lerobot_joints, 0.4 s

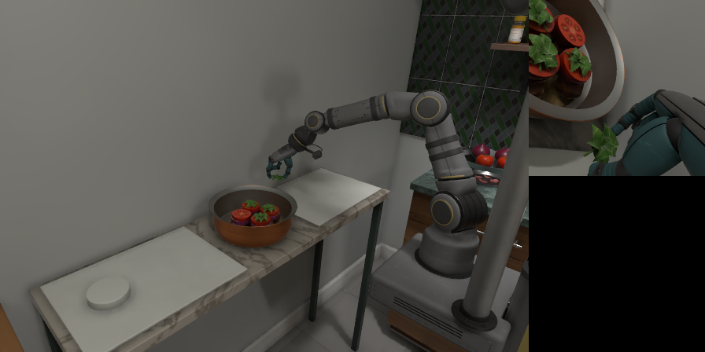R joints 24 24 37 93 7 32 -56, 573 106 114, 21 -15 -97, 61 79 1, 23, tips 13 14 104, 13 63 105, 5 37 57. Torso joints 451. Base. Camera -152 936 586, 63 -67 -40, -72 -69 2
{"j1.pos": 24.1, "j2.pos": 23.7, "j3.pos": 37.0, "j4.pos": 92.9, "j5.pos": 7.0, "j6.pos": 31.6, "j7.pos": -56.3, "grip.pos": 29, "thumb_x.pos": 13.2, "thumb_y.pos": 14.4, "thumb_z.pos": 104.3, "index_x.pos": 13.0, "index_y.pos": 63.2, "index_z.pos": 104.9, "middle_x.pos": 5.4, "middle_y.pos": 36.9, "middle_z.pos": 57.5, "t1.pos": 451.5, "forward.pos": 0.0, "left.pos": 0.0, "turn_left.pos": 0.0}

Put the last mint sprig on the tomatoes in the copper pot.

{"j1.pos": 3.2, "j2.pos": 24.6, "j3.pos": 29.6, "j4.pos": 89.9, "j5.pos": -3.8, "j6.pos": 28.9, "j7.pos": -36.2, "grip.pos": 10, "thumb_x.pos": 13.6, "thumb_y.pos": 18.3, "thumb_z.pos": 103.8, "index_x.pos": 13.3, "index_y.pos": 59.5, "index_z.pos": 104.4, "middle_x.pos": 5.4, "middle_y.pos": 36.9, "middle_z.pos": 57.6, "t1.pos": 451.5, "forward.pos": -0.1, "left.pos": -0.1, "turn_left.pos": 0.0}
